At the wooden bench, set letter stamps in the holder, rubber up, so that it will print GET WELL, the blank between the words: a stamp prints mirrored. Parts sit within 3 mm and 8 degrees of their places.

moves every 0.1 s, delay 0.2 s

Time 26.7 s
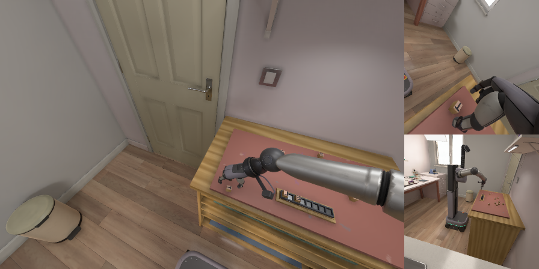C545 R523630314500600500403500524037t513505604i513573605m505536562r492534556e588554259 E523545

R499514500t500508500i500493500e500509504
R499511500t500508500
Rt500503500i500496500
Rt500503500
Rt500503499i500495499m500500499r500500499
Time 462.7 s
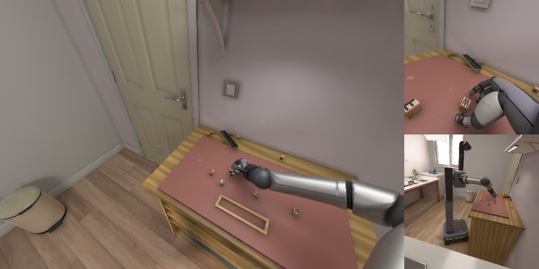C540 R532637351448582525543500590030t513511604i513569605m505537562r492534555e594569273 E500540

R509478503498495495500
R515482506496491491500
R522487509495487487500
R528491511495484484500
R534495513495482481500
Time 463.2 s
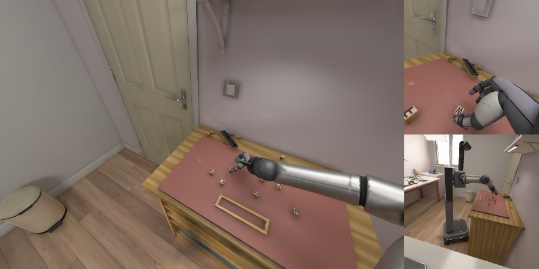C540 R535629352451585520538500592031t513510604i513570605m505536562r492534555e594563270 E500540

R539496514496480478500
R542497516497478476500
R544497516498476474500e495496505
R546498516500474473500
R547499515502473472500
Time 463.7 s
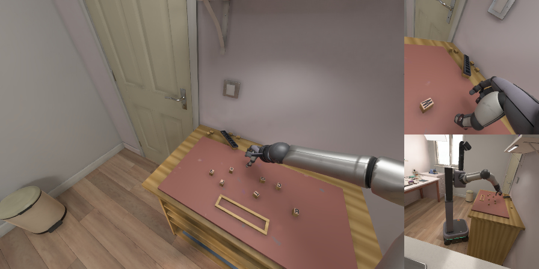C540 R550627357473596504513500599031t513510604i513570605m505536562r492534555e589552272 E500540

R548499514504473471500
R548499514506473471500
R547499513508474472500
R546500513510475474500
R544503511511476476500
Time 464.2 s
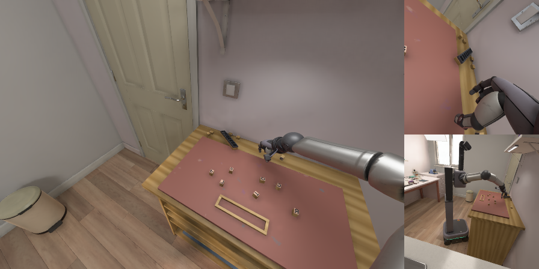C540 R572627363512599504475499597031t513510604i513570605m505536562r492534555e590555273 E500540

R541508510511478479500
R537514509511480481500
R533519508511482484500
R527521506510486487500
R521518504508490491500
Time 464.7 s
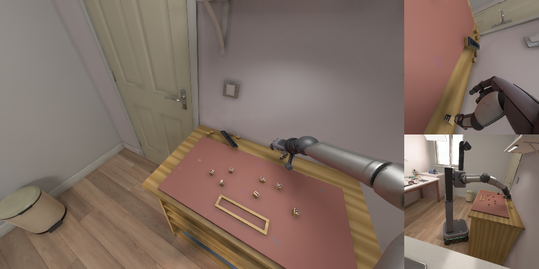C540 R591629369539588527444500583031t513510604i513570605m505536562r492534555e593562271 E500540

R513513503505493494500
R507507501
hold
R500499499501500499500
R499499499
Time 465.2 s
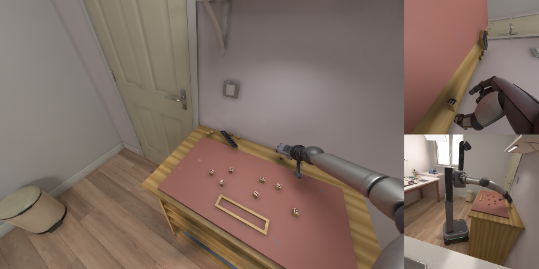C540 R600636372544579542432500573031t513510604i513570605m505536562r492534555e596571270 E500540

hold
hold
R500506502500499500500t500505500i500496500
R502513504t500513500i500488500
R504518505i500488500
